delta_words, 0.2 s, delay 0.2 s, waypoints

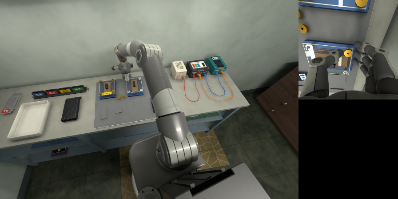R -195 823 750, 0 100 0, -22 0 98, 30, tips 0 -28 176, 30 25 178, 0 26 178, -30 26 178. Camera 893, 0 84 54, 100 0 0

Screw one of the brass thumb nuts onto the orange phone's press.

R away 1 ccw 25 open 1t500501500i500500500m500501501r500500500
